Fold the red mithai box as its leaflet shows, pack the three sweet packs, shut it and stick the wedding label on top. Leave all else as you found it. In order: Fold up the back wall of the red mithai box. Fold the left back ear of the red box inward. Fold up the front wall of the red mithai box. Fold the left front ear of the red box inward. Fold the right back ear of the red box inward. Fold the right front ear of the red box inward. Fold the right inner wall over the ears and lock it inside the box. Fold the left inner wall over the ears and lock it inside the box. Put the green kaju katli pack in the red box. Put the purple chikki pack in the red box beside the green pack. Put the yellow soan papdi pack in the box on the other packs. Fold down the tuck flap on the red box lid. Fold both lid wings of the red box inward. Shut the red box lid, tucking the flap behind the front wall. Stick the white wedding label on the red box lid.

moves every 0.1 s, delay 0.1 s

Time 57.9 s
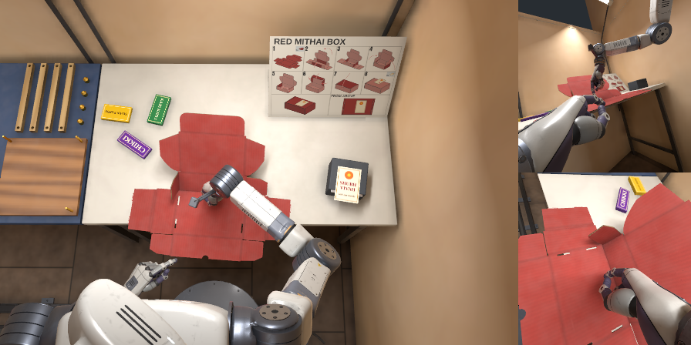C574 R468837321515588454445546570000t533578595i529610621m505540564r490537558l478538554e537783272 L427861272573560532471570435000t532422595i528390621m506460564r490462559l478462555e382788193

L500501500
R499499500500500500500
hold
hold
L501499500
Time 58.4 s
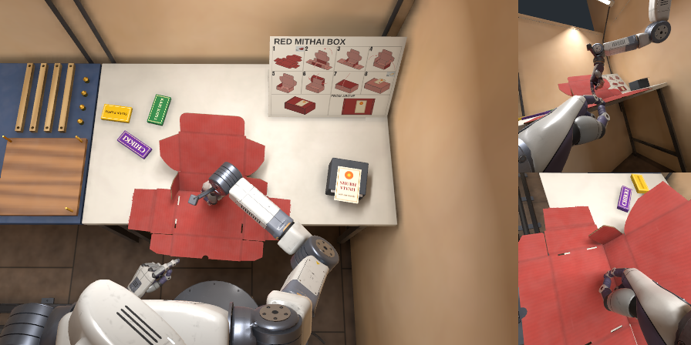C574 R468837321516587453444547568000t533578595i529610621m505540564r490537558l478538554e536783273 L428863272573559534473571435000t532422595i528390621m506460564r490462559l478462555e384789194

L501498499
hold
hold
hold
R502502497500499500500
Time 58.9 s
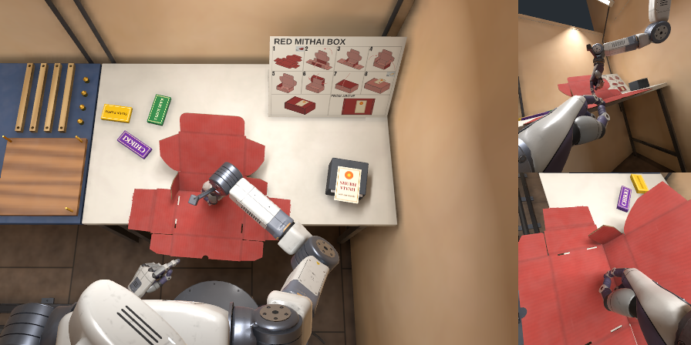C574 R468837321516587453444547569000t533578595i529610621m505540564r490537558l478538554e536783273 L428862272573559534473571435000t532422595i528390621m506460564r490462559l478462555e384789193

R503505493500498500500
R503510492500498500500
R502512495
R501512498500499500500
R500510500 L501501500
